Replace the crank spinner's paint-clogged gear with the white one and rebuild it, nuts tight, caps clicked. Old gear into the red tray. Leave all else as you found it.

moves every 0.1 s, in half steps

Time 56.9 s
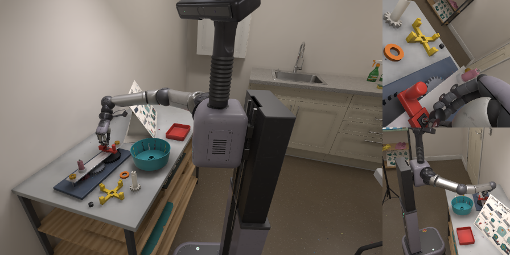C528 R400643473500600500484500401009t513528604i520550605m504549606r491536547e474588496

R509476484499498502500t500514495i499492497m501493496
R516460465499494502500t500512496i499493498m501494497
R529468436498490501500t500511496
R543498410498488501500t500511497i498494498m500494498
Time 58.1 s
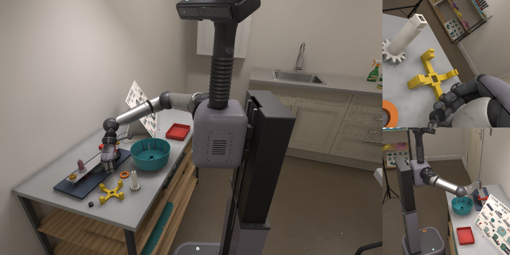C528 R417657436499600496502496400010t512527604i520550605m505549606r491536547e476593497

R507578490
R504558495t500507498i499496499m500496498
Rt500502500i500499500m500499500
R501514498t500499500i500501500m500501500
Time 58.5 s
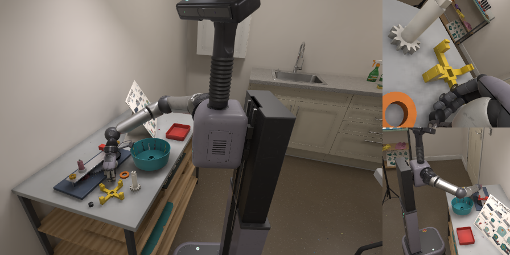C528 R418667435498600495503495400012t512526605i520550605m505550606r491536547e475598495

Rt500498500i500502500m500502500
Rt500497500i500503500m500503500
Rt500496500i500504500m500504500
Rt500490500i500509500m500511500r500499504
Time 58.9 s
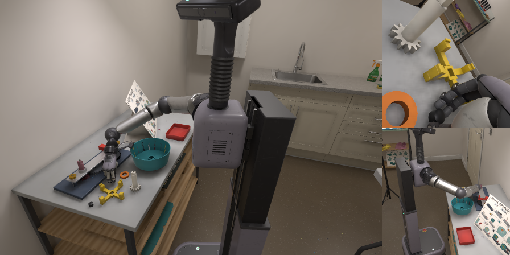C528 R418667435498600495503495400018t512523604i520554605m505554606r491536547e475598494

Rt501489500r500497505
Rt501490500m501506500r500498506
Rt501493500r500499505
hold
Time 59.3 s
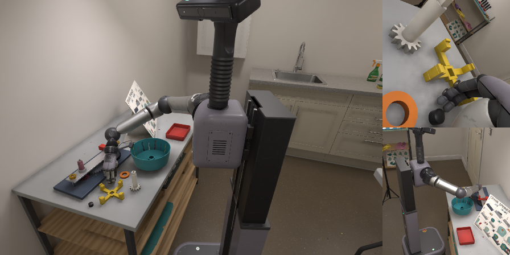C528 R418667435498600495503495400035t513513604i520561605m505561606r491534554e475598494

Rr500500502
Rr500500501
Rt499500500
hold
Rt499501500
Rt499502500
R501484498
R501458498500502500500t500503500
R499426502501506498500t500503500
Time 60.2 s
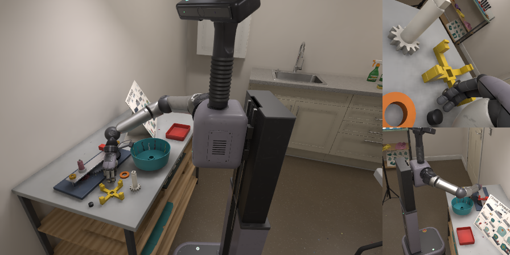C528 R418665436499600495503495400035t512514604i520561605m506561606r491534555e475597495

R496398507502512499500
R489388522502516499500t500495500i500507500m500507499e517456526
R482388541502520499500
R471402562502522499500
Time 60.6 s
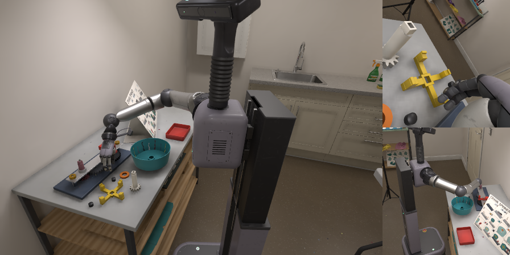C528 R416650438499600497496497400038t512514604i520564605m506565605r491534555e478590499

R461422582502526499500
R455444597502526499500
R452462607502526499500
R448476612502526499500
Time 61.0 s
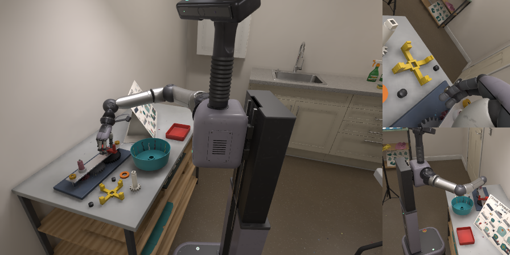C528 R410638451499600498482498402045t512510604i520568605m506568605r491534555e480585502

R448488612502526499500e497500497
R455508597502524499500e494510492
R469534570502520499500
R481542542502514499500
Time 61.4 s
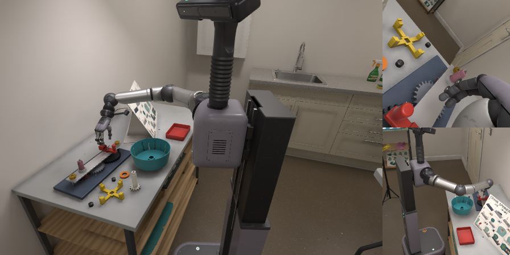C528 R401638470500600499467499405045t512510604i520568605m506568605r491534555e479586501

R492532519
R498514506502504501500
hold
hold
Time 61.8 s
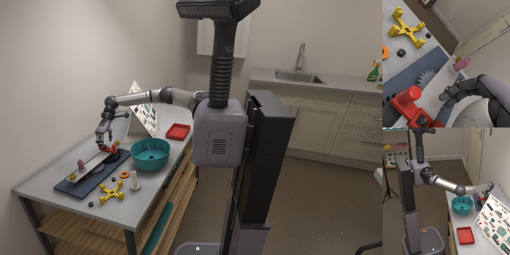C528 R400642473500600499464500407045t512510604i520568605m506568605r491534555e479587500

hold
R502516499
R502536499502500501500
R502550499
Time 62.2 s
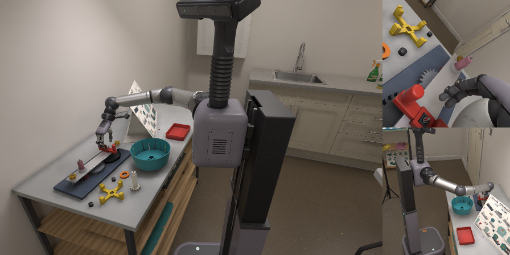C528 R400644473500600500464500407045t512510604i520568605m506568605r491534555e479588500

R501550498
R501534498
R501518498
hold
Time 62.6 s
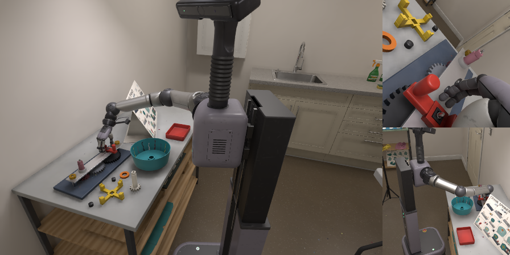C528 R400651473500600500464500407045t512510604i520568605m506568605r491534555e478590499

Rt500505500i500496500m500496500
Rt500506500i500495500
Ri500495500m500495500
Rt500504500i500495500m500496500
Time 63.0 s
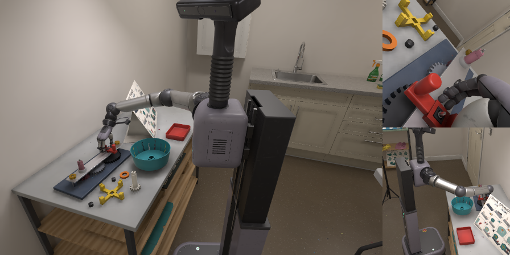C528 R400652473500600500464500407036t512515604i520564605m506564605r491534555e478590499

Rt500504500i500495500m500496500
Rt500504500i500495500m500496500
Rt500504500i500494500m500496500
Rt500504500i500497500m500496500
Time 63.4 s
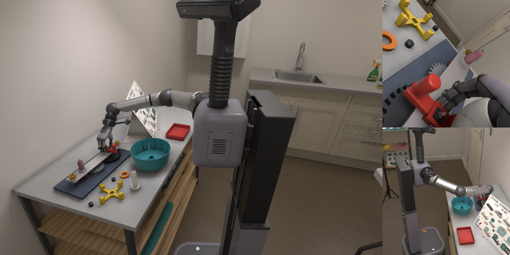C528 R400651473500600500464500407027t513519604i521559606m506560605r491534555e478590499

Rt500504500i499500499m500496500
Rt500501500i499497499m500499500
Rt501507498i499494499m500498499r500500499
Rt501512497i499491499m499495498r500500497
Rt501513496i499491498m499493498
R502492499t501513497i499490498
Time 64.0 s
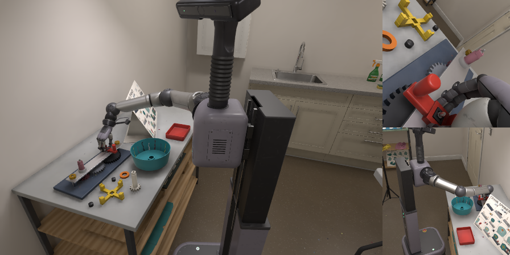C528 R400651473500600500464500407024t513522604i520558606m505558605r491534553e478590499

R502486499m500493498r500500498
R502472499r500500498
R502460499r500500498
R502450499
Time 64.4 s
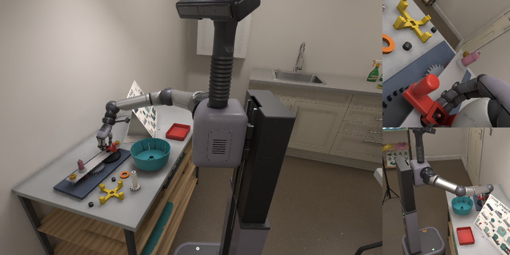C528 R400648473500600500464500407023t513522604i520557606m505558605r491534551e478589500

R502446499r500501498
R501460498
R501476498
Rt501514496r500501498
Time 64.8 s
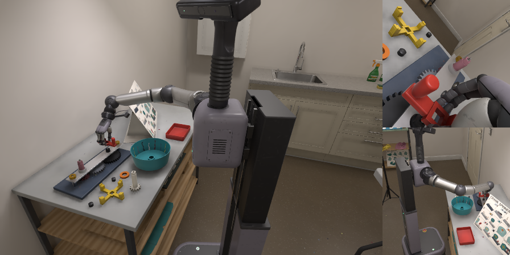C528 R400642473500600500464501407023t512521604i520557606m505557605r491535549e479586501

hold
hold
R504460499
R512432503e519482514
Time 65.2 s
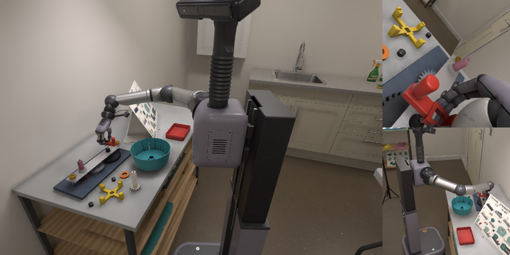C528 R400640473500600500464500407023t512521604i520557606m505557605r491536547e479586501

R546432522
R584462541
R612492560
R625512566
